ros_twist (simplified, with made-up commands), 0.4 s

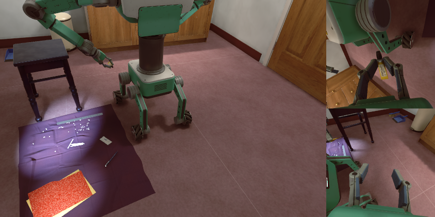R 344 -134 451, 40 71 -58, 79 -59 -18, 60. L 201 229 364, 4 -66 -75, -9 74 -66, 17. Base. Camera -1211 550 1125, 68 -37 -63, -44 -89 5

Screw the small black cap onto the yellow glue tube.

right_twist: {linear: {x: 0.000, y: 0.001, z: 0.000}, angular: {x: 0.00, y: 0.00, z: 0.00}}
right_gripper: {position: 0.060}
left_twist: {linear: {x: -0.097, y: 0.163, z: -0.067}, angular: {x: 0.31, y: -0.20, z: -0.61}}
left_gripper: {position: 0.012}
cmd_vel: {linear: {x: 0.000, y: 0.000}, angular: {z: 0.000}}
